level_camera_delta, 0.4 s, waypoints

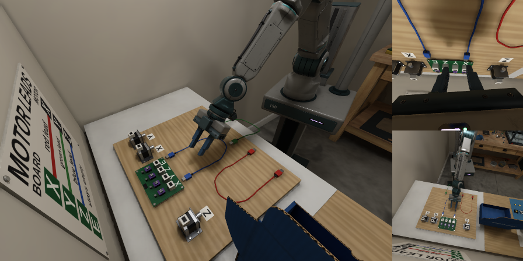R -19 442 406, -52 78 -35, 65 9 -76, 34. Base. Camera 1397, -3 67 75, 100 5 0

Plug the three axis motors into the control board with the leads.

R473539449478511511500 B500500500
